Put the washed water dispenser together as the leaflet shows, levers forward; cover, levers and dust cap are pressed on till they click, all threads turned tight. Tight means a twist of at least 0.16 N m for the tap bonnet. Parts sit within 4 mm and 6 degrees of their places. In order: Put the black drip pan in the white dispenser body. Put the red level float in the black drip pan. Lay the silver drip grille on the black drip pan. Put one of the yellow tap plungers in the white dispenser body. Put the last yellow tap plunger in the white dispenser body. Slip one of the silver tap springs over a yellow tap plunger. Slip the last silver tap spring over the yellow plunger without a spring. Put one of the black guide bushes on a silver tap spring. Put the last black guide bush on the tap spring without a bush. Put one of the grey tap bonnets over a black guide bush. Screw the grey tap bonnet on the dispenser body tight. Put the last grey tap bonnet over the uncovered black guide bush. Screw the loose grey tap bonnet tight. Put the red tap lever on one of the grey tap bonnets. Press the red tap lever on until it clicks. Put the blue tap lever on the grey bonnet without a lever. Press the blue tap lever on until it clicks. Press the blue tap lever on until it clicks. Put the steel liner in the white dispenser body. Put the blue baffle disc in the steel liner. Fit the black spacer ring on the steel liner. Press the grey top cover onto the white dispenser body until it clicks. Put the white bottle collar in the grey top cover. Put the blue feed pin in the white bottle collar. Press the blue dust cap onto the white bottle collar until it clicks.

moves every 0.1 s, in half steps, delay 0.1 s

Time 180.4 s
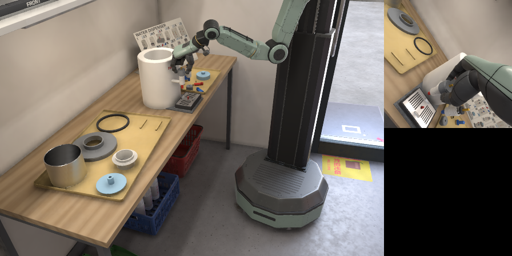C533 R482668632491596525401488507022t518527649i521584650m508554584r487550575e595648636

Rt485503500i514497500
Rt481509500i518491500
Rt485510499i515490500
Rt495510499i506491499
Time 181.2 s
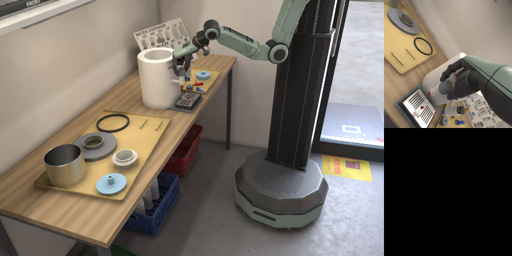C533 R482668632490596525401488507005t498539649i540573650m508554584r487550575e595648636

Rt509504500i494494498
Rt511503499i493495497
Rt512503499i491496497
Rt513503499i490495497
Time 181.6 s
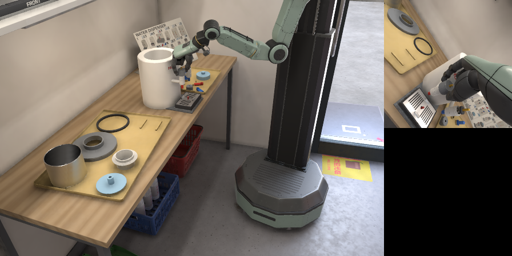C533 R482668632490596525401488507010t503536649i536577651m508554584r487550575e596648636

Rt514504499i490494497
Rt514505499i492492498
Rt512506499i494491498
Rt506498500i496499499
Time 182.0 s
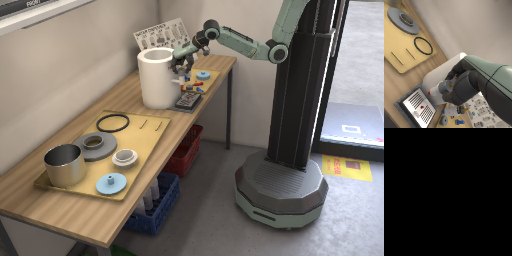C533 R482668632491596525401489507017t514532649i523582651m508554584r487550575e595648636

Rt503495500i498502499
Rt502494500i500503499
Rt497496500i504502500
Rt488501500i511499500
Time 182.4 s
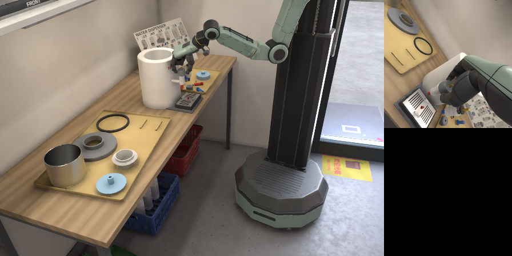C533 R482668632490596525401488507024t518526649i521585650m508554584r487550575e595648636

Rt482507500i517494500
R500502500t483511500i517490500
Rt491510500i509490500
Rt500510500i500491499
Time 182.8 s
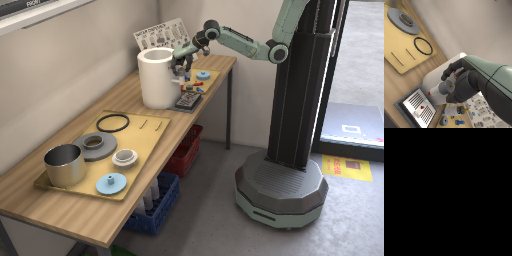C533 R482668632490596525401488507016t499531649i539579650m508554584r487550575e596648636

Rt507510500i495491498
Rt508510500i494491498
Rt508505501i495493499
Rt508504500i494494498
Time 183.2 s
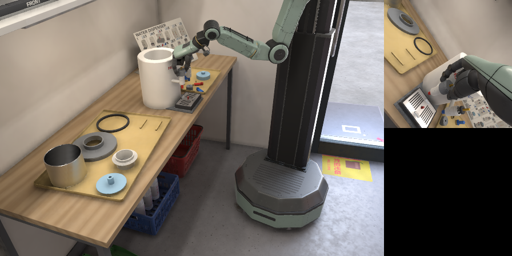C533 R482668632490596525401488507005t499539649i540573650m508554584r487550575e596648636

Rt510503500i493495498
Rt511503499i492496497
Rt512503499i491496498
Rt513504499i490495498
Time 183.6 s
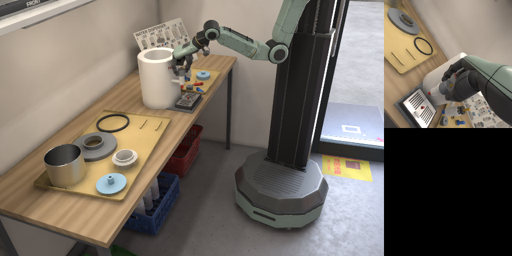C533 R482668632490596525401488507010t504536649i535576650m508554584r487550575e596648636

Rt514505499i491494498
Rt513506498i493492497
Rt511507498i496491497
Rt505497500i497501499
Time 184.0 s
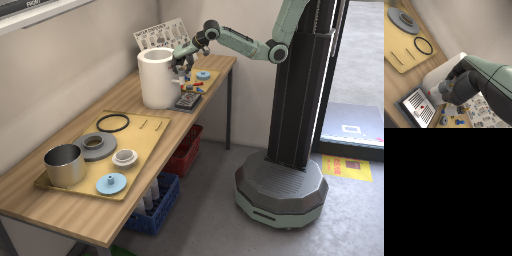C533 R482668632491596525401489507017t515531649i522582651m508554584r487550575e595648636

Rt503494500i499504499
Rt500495500i501503500
Rt492498500i508501500
Rt484504500i515496500
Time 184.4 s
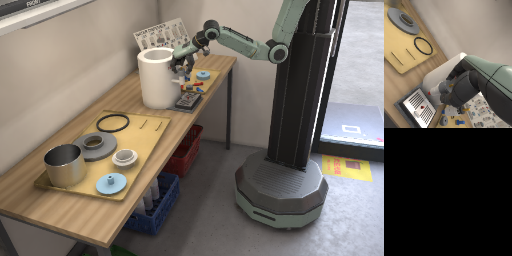C533 R482668632490596525401488507025t517526649i522585650m508554584r487550575e595648636

Rt481510500i518491500
Rt487511500i513490500
Rt497510500i504491500
Rt505510500i497491499
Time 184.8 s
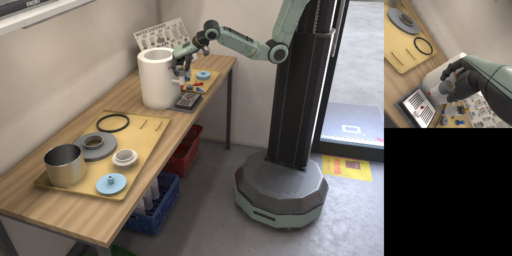C533 R482668632490596525401488507011t496535649i542576650m508554584r487550575e596648636

Rt508510500i494490498
Rt509506500i495493498
Ri494494498
Rt509504500i493495498
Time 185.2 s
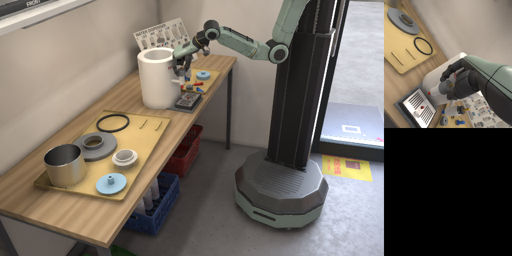C533 R482668632490596525401488507006t500539649i540573650m508554584r487550575e596648636

Rt510503500i492496498
Rt512503499i492496497
Rt513503499i491495497
Rt513504499i491494498
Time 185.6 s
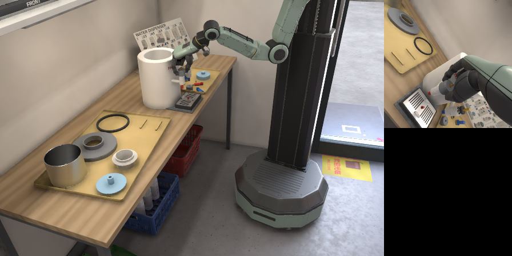C533 R482668632490596525401488507012t506535649i532579650m508554584r487550575e596648636

Rt513505499i492493498
Rt512507499i494492498
Rt506498500i496500499
Rt504495500i499503500
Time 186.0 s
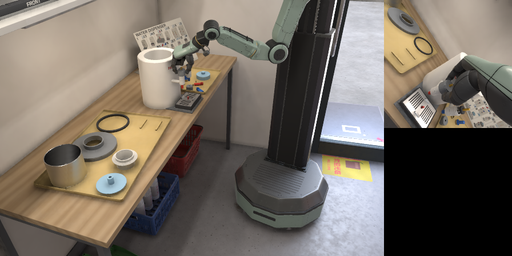C533 R482668632491596525401489507018t516531649i521582651m508554584r487550575e595648636

Rt502495500i500504500
Rt495497500i505502500
Rt487502500i513498500
Rt481508500i518492500
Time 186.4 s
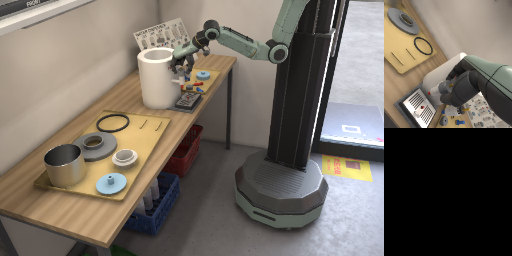C533 R482668632490596525401488507025t515526649i524585650m508554584r487550575e595648636

Rt484511499i516490499
Rt492510499i507491499
Rt502510500i499491499
Rt507510500i494491498
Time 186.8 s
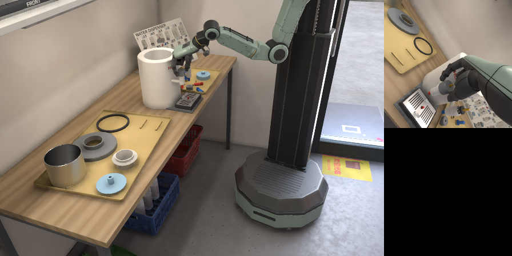C533 R482668632490596525401488507008t496537649i542574650m508554584r487550575e596648636

Rt509507501i494493499
Rt508505500
Rt509504500i494494498
Rt510504499i493495497
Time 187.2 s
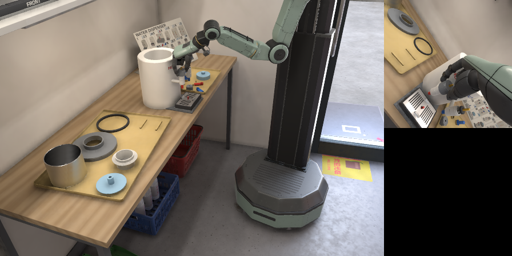C533 R482668632490596525401488507006t500538649i539574651m508554584r487550575e596648636

Rt511503499i491496497
Rt513503499i491496498
Rt514504499i491494498
Rt513505499i491493498
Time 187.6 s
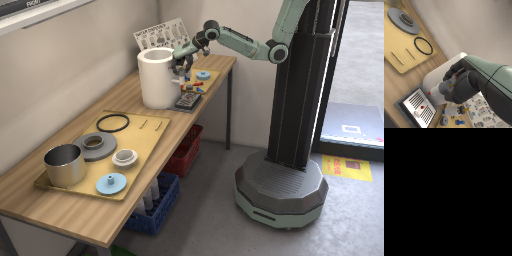C533 R482668632490596525401488507013t506535649i531579650m508554584r487550575e596648636

Rt512506499i493492498
Rt507498500i495500499
R500500500t504496500i498502499
Rt502494500i499504499
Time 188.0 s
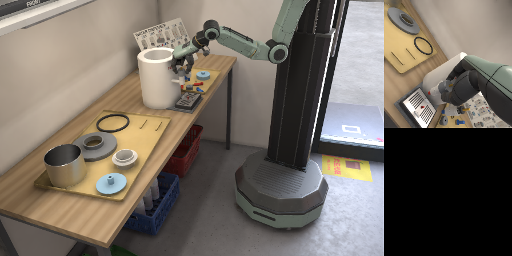C533 R482668632491596525401489507019t517530649i521583650m508554584r487550575e595648636

Rt498496500i502503500
Rt490500500i510500500
Rt483506500i517494500
Rt482510500i518490500
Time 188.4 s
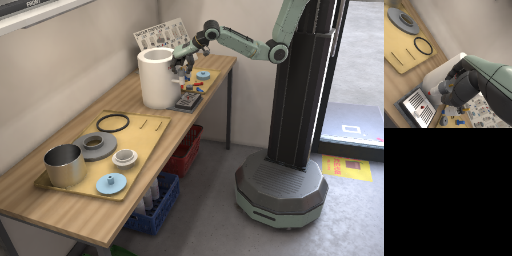C533 R482668632490596525401488507024t511526649i528585650m508554584r487550575e596648636

Rt489511500i511490500
Rt498510499i502491499
Rt505510500i495491498
Rt508509500i494491498
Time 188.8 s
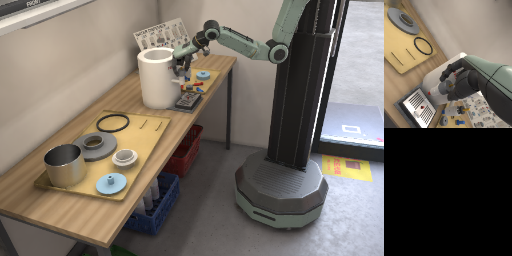C533 R482668632490596525401488507005t498539649i541573650m508554584r487550575e596648636

Rt508505501i494493499
Rt509504500i494494498
Rt510503500i493495498
Rt511503499i492495497
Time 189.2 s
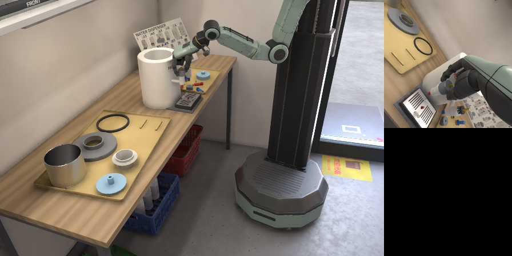C533 R482668632490596525401488507007t501538649i538575651m508554584r487550575e596648636

Rt512503499i491495497
Rt514503499i491494497
Rt514504499i491493498
Rt513506499i492492498
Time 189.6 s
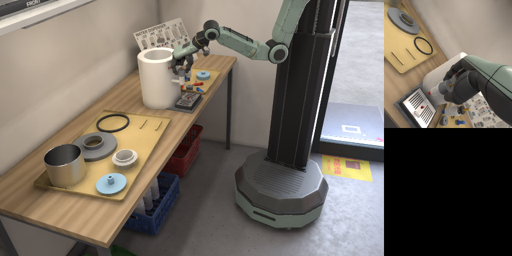C533 R482668632491596525401488507015t509533648i528581651m508554584r487550575e596648636

Rt511507499
Rt505497500i497500499
Rt503494500i499503499
Rt501494500i500503499
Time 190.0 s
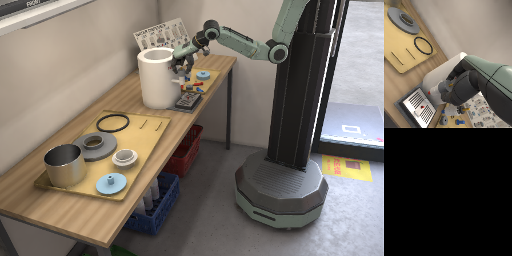C533 R482668632491596525401489507020t517530649i521583650m508554584r487550575e595648636

Rt494498500i507502500
Rt485503500i514497500
Rt481509500i518492500
Rt484510499i514490500
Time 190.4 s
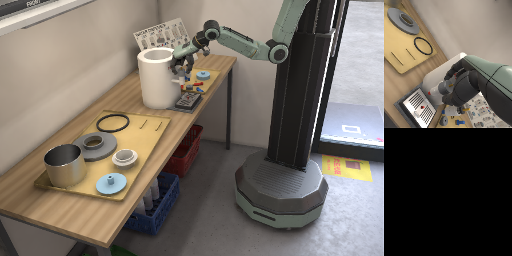C533 R482668632490596525401488507022t507528649i532583650m508554584r487550575e596648636

Rt494510500i505491500
Rt504510500i498490499
Rt508510500i494490498
Rt509506500
